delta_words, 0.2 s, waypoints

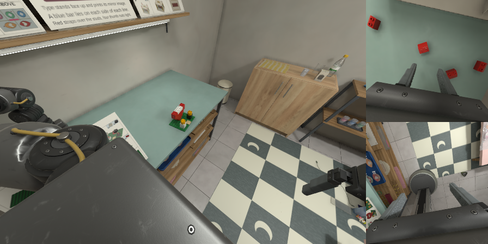R 327 295 33, 0 100 0, 77 0 -64, 110. L -606 564 365, 18 98 -2, -62 10 -78, 52. Base. Head 40 47. Camera 645, 1 74 67, 100 -1 0

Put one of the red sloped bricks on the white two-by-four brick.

R right 0 L left 47 down 2 near 40 tipnear 4 ccw 22 tipright 1 B500500500
